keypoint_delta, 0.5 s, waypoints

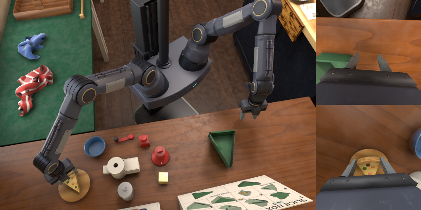R -450 1076 252, 0 100 0, 77 0 64, 71. L 419 1042 529, 1 99 -14, 99 0 11, 56. Base. Camera 1116, -3 86 50, 100 3 0

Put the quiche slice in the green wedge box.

R508451502504499503497499497 L500500500 B500500500
